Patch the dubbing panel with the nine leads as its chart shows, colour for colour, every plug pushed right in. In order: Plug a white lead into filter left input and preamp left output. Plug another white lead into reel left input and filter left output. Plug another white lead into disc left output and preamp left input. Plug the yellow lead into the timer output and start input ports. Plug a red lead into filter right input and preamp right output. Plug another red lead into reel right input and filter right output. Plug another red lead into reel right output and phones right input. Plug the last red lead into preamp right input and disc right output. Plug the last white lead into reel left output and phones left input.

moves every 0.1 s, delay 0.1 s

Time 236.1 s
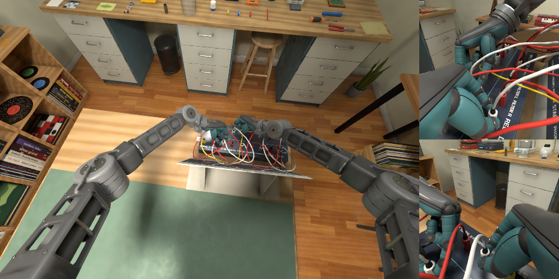C565 R530682346447584487471497596001t517535624i516557625m507545563r490543556e609605262 L514680333532583454418500443001t517465624i517442625m506455562r490457555e431611273 E500565

L497511496
L497510496
R501507495 L498506496
R500503497 L499502497
R500500498 L500500498
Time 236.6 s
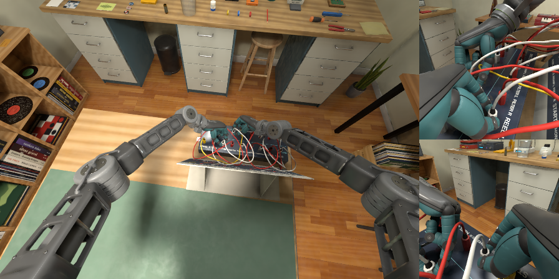C565 R530682346447584487471497596001t518535624i516557625m507545563r490543556e609605262 L514680333532583455418500443001t516464624i517442625m506455562r490457555e431612272 E500565

R500499499 L500498499
hold
R500499500t502532485i506470484
Rt501524491i504477490m500500499r500501499
Rt500517494i503484494
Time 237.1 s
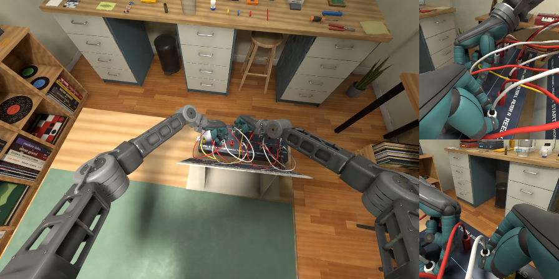C565 R530681347448584486471498596001t517535624i516557625m507545563r490543556e609604263 L514680333531583454418500443001t515464623i517442625m506455562r490457555e431611273 E500565

Rt501518494i503482493 Lt505468486i506532483
R500501500t500513495i501488495m500500502r500499502 L500501500t503477491i504524489m500500502r500501503
R500502500t499502499i499499499m500500505r500499505 L500502500t502493498i501507497m500501507r500501505
Rt498495500i498507500m500499507r500498507 Lt501506500i500494500m500501510r500504507
Rt498494500i498508500m499498510 L500501500t500507500i499492500r500503508
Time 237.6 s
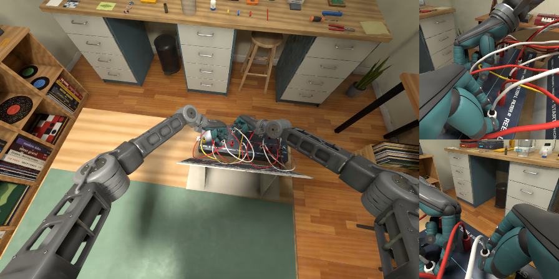C565 R530682347448584486471498596003t516533624i516559625m507545565r490543558e609605263 L514680333531583454418500443002t515465624i516441625m506456566r490458559e431611273 E500565

R500500500t499494500i499508500r500499505e500496502 L500500500t500508501i498492501m500500505r500501508
R500497500t499495500i499503500r500499505 L499498501t500507501i499496501r500499507
R505489501m500500502r500499504 L496490505t501506501i500499500m500500502
R511480502i500499500 L492481510m500500502r500499502e492488507
R515468504t500501500 L490469513i500501500
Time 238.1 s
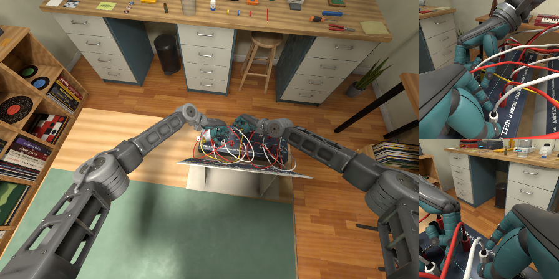C565 R531679347448584486471498596013t515526624i515566625m506543574r490541566e610603263 L513677334531583454418500443013t515473625i515434625m506456574r490460569e431611273 E500565

R515460504t500502500 L489459513r500499499
R512455501 L490454508t499500500
R508454497499500499500 L492454501501501500500t500498500m500500499r500500498
R504453496e514474497 L494454496t500497500r500501498e475478504
R502453497e512475497 L495454495501500501500r500501498
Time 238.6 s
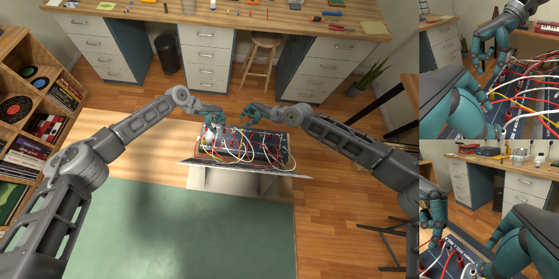C565 R537656347448585486472498596011t515528624i515566625m506543574r490540566e619592261 L508655337531584455418500443013t515474625i515435626m506456574r490459568e421601276 E500565

R502453497499499499500 L495454495
R502455496 L495456494
R501462496 L495463495500500500500
R501472497499500500500 L497472497
R501485498 L498485498
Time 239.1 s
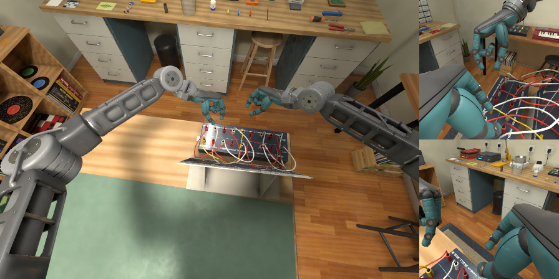C565 R538633345449585485471499596011t515528624i515566625m506543574r490540566e625581258 L505633335530585456418500443012t515472625i515435626m506456574r490460566e410590277 E500565

hold
hold
hold
hold
hold
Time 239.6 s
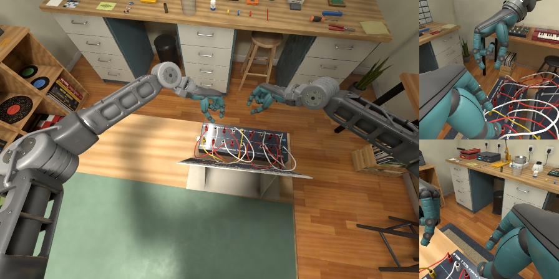C565 R538631345449585485471500596011t515528624i515566625m506543574r490540566e625580258 L505630334530585456418500443011t515472625i515435626m506456574r490460566e409589277 E500565

hold
hold
hold
hold
hold
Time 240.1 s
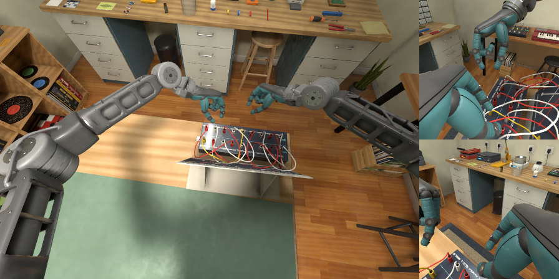C565 R538631345449585485471500596011t515528624i515566625m506543574r490540566e625580258 L505630334530585456418500443011t515472625i515435626m506456574r490460566e409589277 E500565

done
